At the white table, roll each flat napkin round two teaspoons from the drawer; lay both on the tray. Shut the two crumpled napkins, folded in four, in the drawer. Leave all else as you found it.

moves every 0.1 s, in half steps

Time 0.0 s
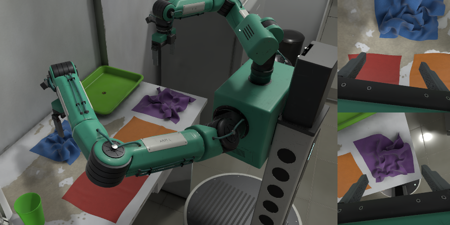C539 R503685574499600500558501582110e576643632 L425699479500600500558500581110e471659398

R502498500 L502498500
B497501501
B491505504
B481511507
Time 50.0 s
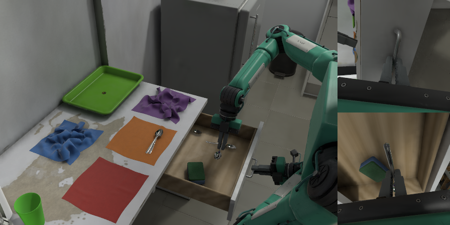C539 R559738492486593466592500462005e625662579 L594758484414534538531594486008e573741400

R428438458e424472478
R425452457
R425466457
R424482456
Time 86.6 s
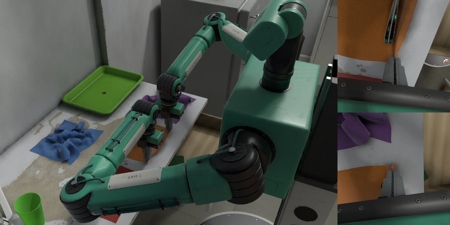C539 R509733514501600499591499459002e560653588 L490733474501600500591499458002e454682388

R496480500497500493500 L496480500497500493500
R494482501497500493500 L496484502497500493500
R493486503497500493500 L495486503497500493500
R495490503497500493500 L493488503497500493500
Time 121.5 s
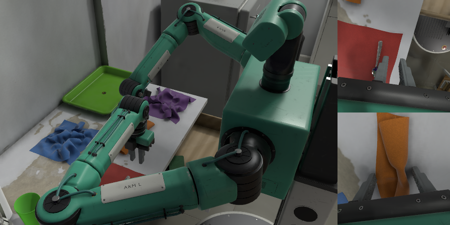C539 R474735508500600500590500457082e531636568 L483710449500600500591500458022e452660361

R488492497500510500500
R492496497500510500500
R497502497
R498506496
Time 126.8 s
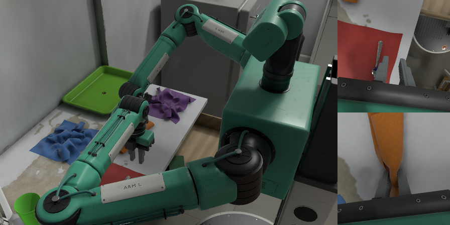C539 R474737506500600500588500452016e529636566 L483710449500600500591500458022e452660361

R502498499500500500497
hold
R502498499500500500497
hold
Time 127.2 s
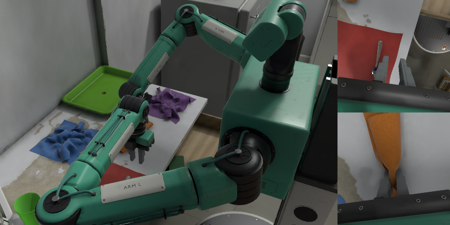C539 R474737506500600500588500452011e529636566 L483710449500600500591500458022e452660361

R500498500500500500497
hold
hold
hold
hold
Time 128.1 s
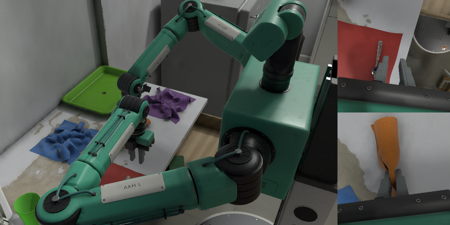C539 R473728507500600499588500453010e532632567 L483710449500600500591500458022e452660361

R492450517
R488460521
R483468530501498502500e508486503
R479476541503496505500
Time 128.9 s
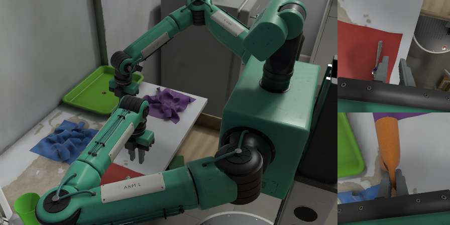C539 R463716526496600501590505456010e539628573 L483710449500600500591500458022e452660361

R459488592504498505500
R457488593504498505500e505510506
R455490589503496505500e499512503
R455494585503496507500e496514500
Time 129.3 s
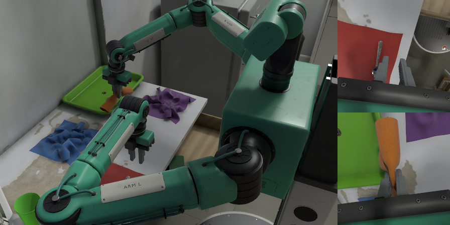C539 R452714547492600503591509459010e541630575 L483710449500600500591500458022e452660361

R455500583503498507500
R455506583503500505500
R449510585503500505500
R446516587505500506500
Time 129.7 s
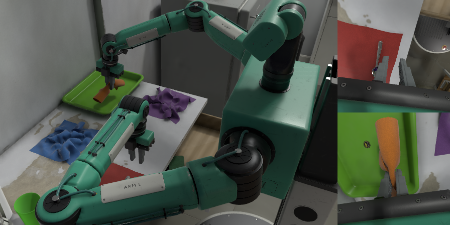C539 R441716565488599505590513459010e538635574 L483710449500600500591500458022e452660361

R445520585505500506500
R445524581503500507500
R450526574503500507500
R458526561
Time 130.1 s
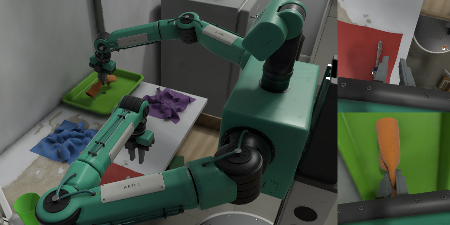C539 R430721582484599507590517459010e530645568 L483710449500600500591500458022e452660361

R469524543505500506500
R480524527505500506500
R491522513
R498520501
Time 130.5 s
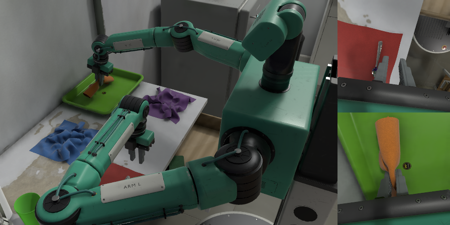C539 R425727588482598508589520460010e525652563 L483710449500600500591500458022e452660361

R502520499
R504522498
R504522498
R505520496
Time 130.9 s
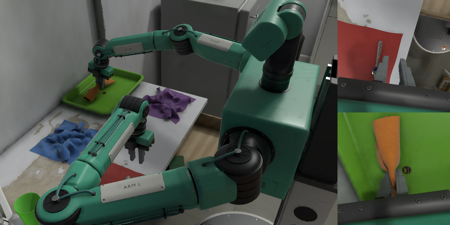C539 R425732588481598509589520460010e525655562 L483710449500600500591500458022e452660361

R505520496
R505520497
R505512497
hold
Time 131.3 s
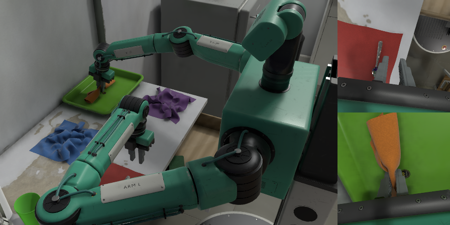C539 R426736587481598509589520460010e525657562 L483710449500600500591500458022e452660361

hold
hold
hold
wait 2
R504496498
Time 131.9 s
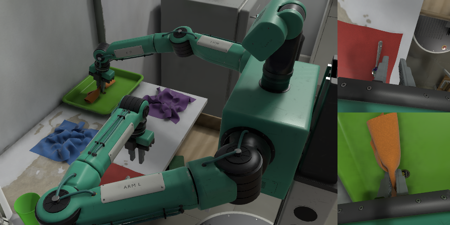C539 R426735587481598509589520460010e525657562 L483710449500600500591500458022e452660361

hold
R504496498
hold
hold
R504496498500500500512
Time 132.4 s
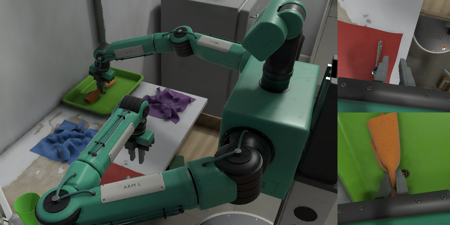C539 R426735587481598509589520460010e525657562 L483710449500600500591500458022e452660361

R504494498500500500530
R504492498
R504488498
R504478498
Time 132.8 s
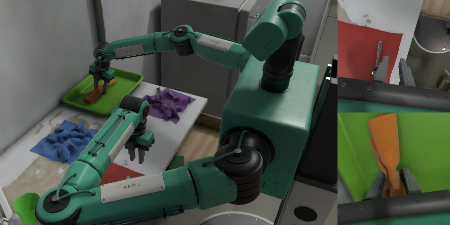C539 R426734587482598509589520460040e525656563 L483710449500600500591500458022e452660361

R505468496
R509456496
R513450494
R513448494
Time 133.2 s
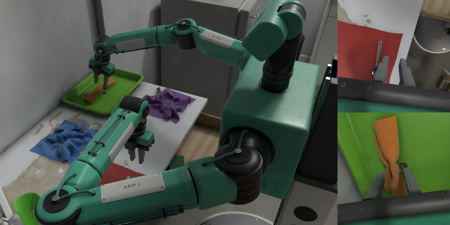C539 R428725586481598509589520460040e528651566 L483710449500600500591500458022e452660361

R515452491e511468510
R522458481499500498500e512466512
R530462470498500496500
R539464451496500495500
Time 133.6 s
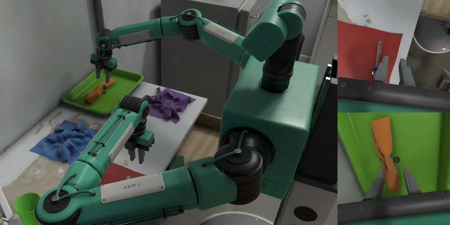C539 R432717582483598508589519460040e532642570 L483710449500600500591500458022e452660361

R547466434495500494500
R555466419497500493500
R559470413497500493500
R552476423497500495500
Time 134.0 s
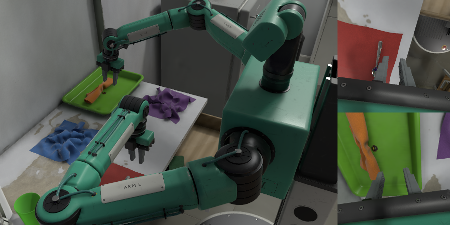C539 R442711568487599506590515459040e540634575 L483710449500600500591500458022e452660361

R541484437497500495500
R535488446e504482500
R534490445498500496500e506480499
R548490432497500495500e509478500
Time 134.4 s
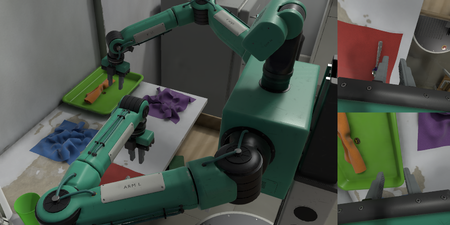C539 R450708556489599505590512459040e544629576 L483710449500600500591500458022e452660361

R559490418497500493497
R562492414
R562496416497500495500
R563500418
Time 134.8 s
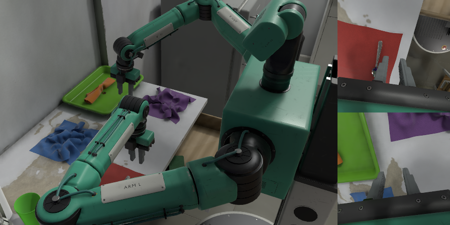C539 R463707539493600504591508459037e547624577 L483710449500600500591500458022e452660361

R562500416497500497497
R564500415496500495500e497486493
R564500415497500495496
R566500414498500496500
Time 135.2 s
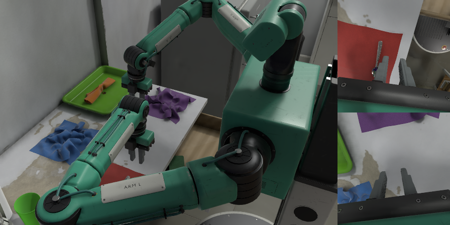C539 R478708519496600502591505459030e547621576 L483710449500600500591500458022e452660361

R567502416498500496500
R569504415498500496500e481488482
R569504415497500495497e474488477
R571506414e471490476
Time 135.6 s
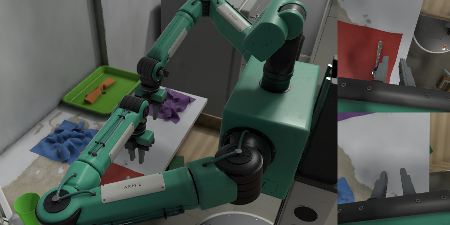C539 R493709502499600501591502459027e544618572 L483710449500600500591500458022e452660361

R566506419498500496500e468494473
R544504449e479496483
R518500481
R504500498497500499500
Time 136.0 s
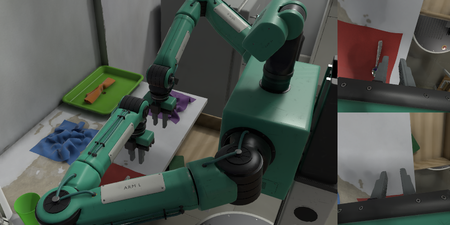C539 R500710493500600501591500459027e539616568 L483710449500600500591500458022e452660361

hold
R499500494 L499500494
R486510460 L486510465
R472522425 L470522435
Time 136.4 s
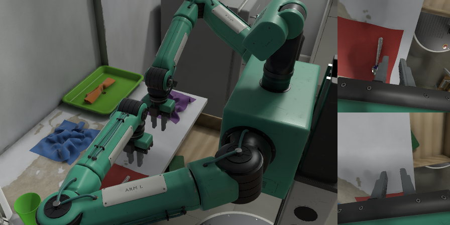C539 R499711488500600499591500459027e536618566 L481711444500600500591500458022e452661358

R464528409 L462528418
R467526410e424516423 L462528418
R471526419 L466526427
R474526424 L469526433
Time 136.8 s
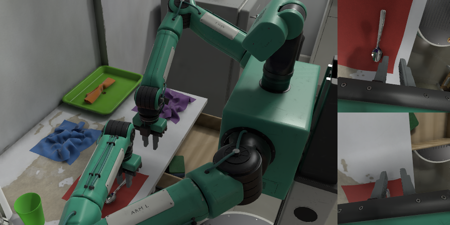C539 R492717469501600500591499459027e521621550 L473718428500600500591500458022e460662337

R475528432 L472526440
R479526439 L476524447500500500503
R483524448 L479524455
R487524458 L485524463
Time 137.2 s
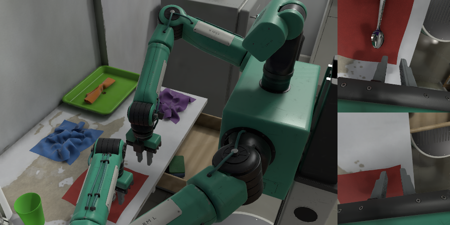C539 R487723457501600500591499459027e512627538 L467723417500600501591500458025e468662325

R491524471 L490524474
R493524481 L492524482
R495524489501500502500 L496522491
R499524494 L499522494
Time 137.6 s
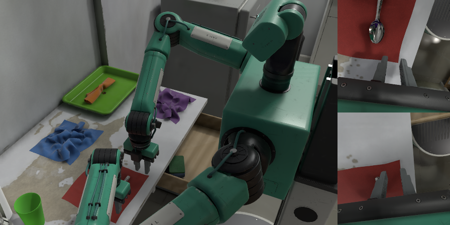C539 R486729453500600500591500459027e509631533 L466729413500600500591500458025e471664321

R501522497 L500522496e500500500
R502522499e495514494 L501522497
R502522499e495512494 L501522497
R501522497e494514492 L502522499
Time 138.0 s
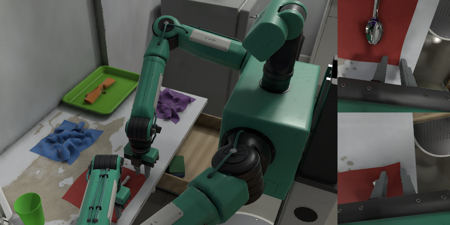C539 R486734452500600500591500459027e508633531 L465734412500600500591500458025e471664320

R501522497e495516494 L502520499
R502520499e496514495 L502518499
R503510501 L502510499
R503502501500500500497 L503502501
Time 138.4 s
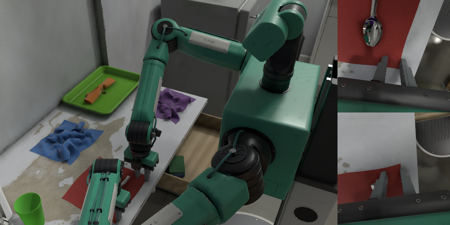C539 R485737452500600500591500459026e507636530 L465737412500600500591500458025e471665321

R503502501500500500496 L503502501500500500497
hold
hold
hold
hold
